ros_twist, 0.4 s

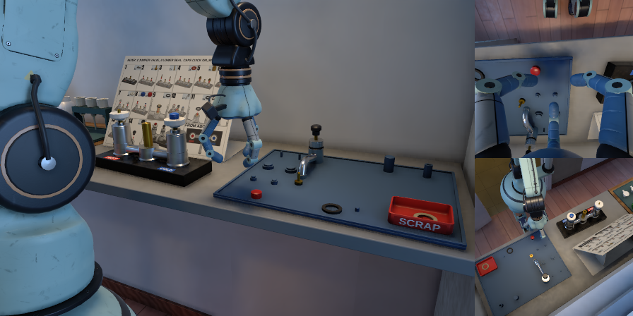R 319 -83 80, 0 -1 -100, 52 85 0, 57, tips 0 -36 137, 32 18 138, -32 18 138. Base. Camera -257 -404 308, 83 46 -32, 48 -88 -2

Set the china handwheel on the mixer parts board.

twist: {linear: {x: 0.021, y: 0.197, z: 0.110}, angular: {x: 0.00, y: 0.00, z: 0.00}}
gripper: {position: 0.056}
thumb: {thumb_x: 0.000, thumb_y: 0.000, thumb_z: 0.000}
index: {index_x: 0.000, index_y: 0.000, index_z: 0.000}
middle: {middle_x: 0.000, middle_y: 0.000, middle_z: 0.000}
cmd_vel: {linear: {x: 0.000, y: 0.000}, angular: {z: 0.000}}
